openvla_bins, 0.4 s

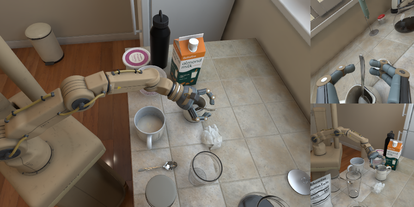R 187 20 628, 89 41 19, -40 91 -9, 27, tips 0 -21 109, 10 20 110, -10 20 109. Camera 680, 1 -54 -84

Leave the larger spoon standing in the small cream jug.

75 94 101 128 128 128 110 128 123 128 128 132 128 128 132 128
